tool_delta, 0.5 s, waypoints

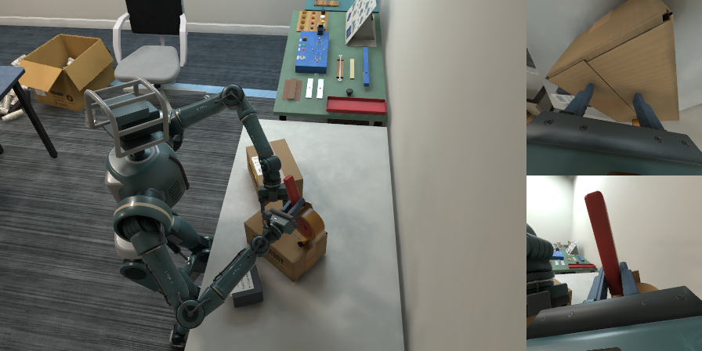R 77 1148 941, 64 -21 74, 64 -39 -66, 22. L -8 1333 1019, 3 88 -47, 100 -2 3, 70. Base. Camera 1496, -3 73 68, 100 4 0

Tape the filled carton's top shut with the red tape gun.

R513444504503499491478 L504497511504500500499 B500500500
